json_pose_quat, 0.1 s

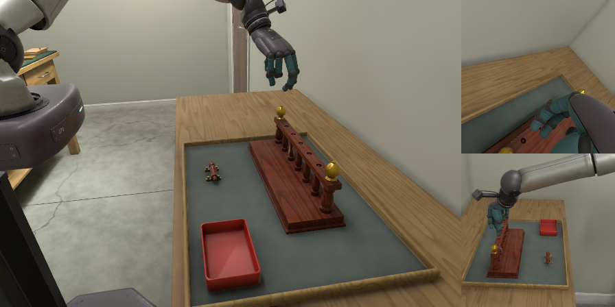R 631 146 1063, 6 2 -100, 45 -89 1, 40, tips 15 20 124, 23 74 125, 6 74 125, -10 40 66, -21 39 59. Base. Camera 393 -567 1265, 13 87 -48, 99 -16 -2
{"arm": {"position": [0.631, 0.146, 1.063], "rotation": [0.002, -0.972, -0.232, -0.031], "gripper": 0.040, "thumb": [0.015, 0.020, 0.124], "index": [0.023, 0.074, 0.125], "middle": [0.006, 0.074, 0.125], "ring": [-0.010, 0.040, 0.066], "little": [-0.021, 0.039, 0.059]}, "base": [0.000, 0.000, 0.000]}

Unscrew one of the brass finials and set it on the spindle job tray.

{"arm": {"position": [0.636, 0.150, 1.056], "rotation": [0.003, -1.000, 0.015, -0.008], "index": [0.023, 0.075, 0.125], "ring": [-0.011, 0.040, 0.066], "little": [-0.021, 0.038, 0.059]}}
